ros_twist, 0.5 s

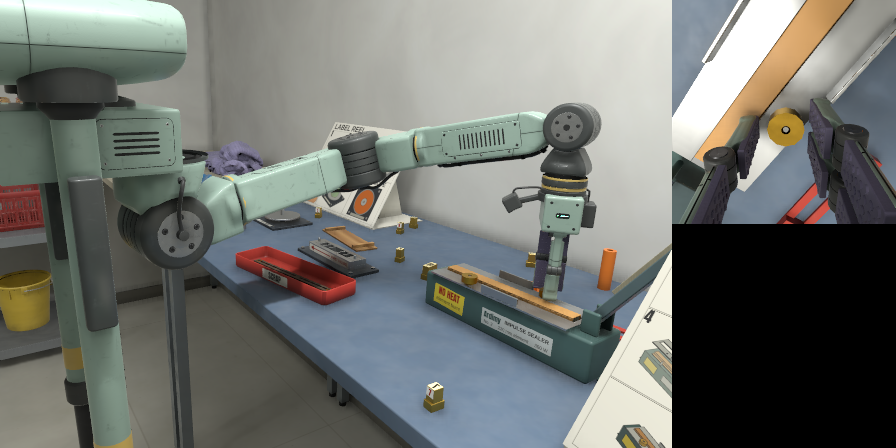R 729 -317 948, 0 0 -100, 80 60 0, 36. Base. Camera 17 -745 1246, 55 79 -27, 82 -56 2

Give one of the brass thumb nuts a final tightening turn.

twist: {linear: {x: -0.011, y: 0.021, z: 0.081}, angular: {x: 0.00, y: 0.00, z: 1.35}}
gripper: {position: 0.036}
cmd_vel: {linear: {x: 0.000, y: 0.000}, angular: {z: 0.000}}
